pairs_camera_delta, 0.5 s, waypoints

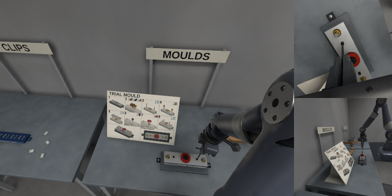R 261 247 653, -5 70 71, -29 67 -68, 4. Base. Camera 796, 0 -72 -69

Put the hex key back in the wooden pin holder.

position x=-1 y=+8 z=+8 rotation rx=-0.1 ry=+2.6 rz=+2.5 grip=-4 | base forward=+0 left=+0 turn_left=+0.0
